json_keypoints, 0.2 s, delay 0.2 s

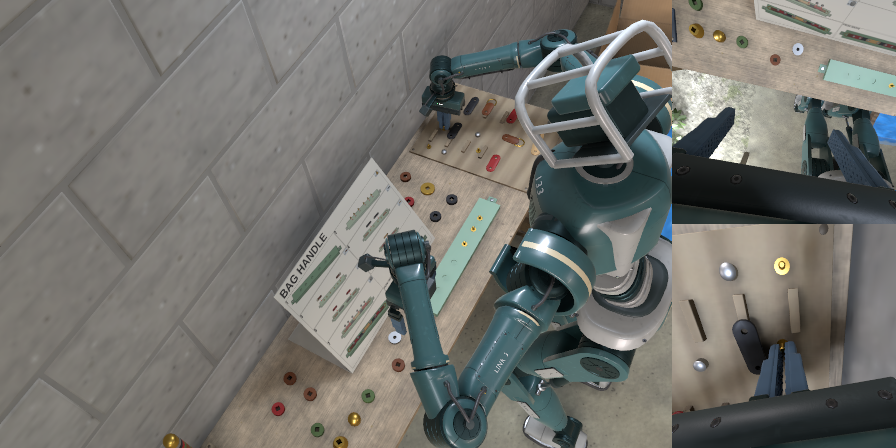R 548 -317 15, 1 1 -100, 99 13 1, 5. L 249 344 293, 0 0 -100, 0 -100 0, 110. Base. Camera -143 828 1493, 44 -39 -81, -83 -53 -19
{"right": {"points": [546.7, -318.8, 135.0, 535.2, -318.8, 14.9, 560.3, -315.4, 15.1]}, "left": {"points": [249.3, 343.9, 413.1, 249.5, 278.8, 293.1, 249.3, 408.8, 293.0]}, "base": [0.0, 0.0, 0.000]}

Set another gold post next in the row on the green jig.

{"right": {"points": [546.6, -318.8, 139.0, 537.6, -318.4, 18.9, 557.7, -315.8, 19.1]}, "left": {"points": [249.7, 343.7, 413.0, 249.9, 278.7, 293.1, 249.7, 408.7, 293.0]}, "base": [-0.1, 0.0, 0.000]}
